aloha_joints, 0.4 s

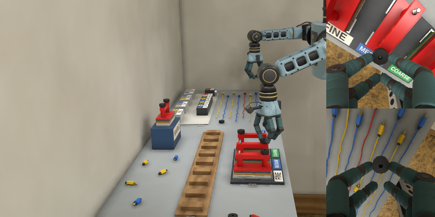R joints 112 96 -113 112 -93 90 -6, 372 -453 133, 0 0 -100, -92 -39 0, 22, tips 19 -19 131, 19 20 131, -19 13 129, -19 -13 130. L joints 31 108 -53 98 -77 68 -62, 334 564 102, 0 0 -100, 58 -82 0, 21, tips 19 18 130, 19 -19 131, -19 -6 127, -19 5 127. Torso joints 741. Base. Camera 383 2104 596, 19 -95 -24, -98 -18 -6
[0.540, 1.881, -0.923, 1.711, -1.338, 1.187, -1.074, 0.19, 0.019, 0.018, 0.130, 0.019, -0.019, 0.131, -0.019, -0.006, 0.127, -0.019, 0.005, 0.127, 1.950, 1.683, -1.969, 1.962, -1.622, 1.564, -0.111, 0.20, 0.019, -0.019, 0.131, 0.019, 0.020, 0.131, -0.019, 0.013, 0.129, -0.019, -0.013, 0.130, 0.741, 0.000, 0.000, 0.000]

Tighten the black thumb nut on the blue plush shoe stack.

[0.556, 1.879, -0.943, 1.686, -1.331, 1.188, -1.539, 0.03, 0.019, -0.009, 0.117, 0.019, 0.021, 0.106, -0.019, 0.022, 0.107, -0.019, -0.023, 0.107, 1.949, 1.681, -1.970, 1.960, -1.622, 1.563, -0.111, 0.06, 0.019, -0.014, 0.130, 0.019, 0.013, 0.129, -0.019, 0.013, 0.129, -0.019, -0.013, 0.130, 0.741, 0.000, 0.000, 0.000]
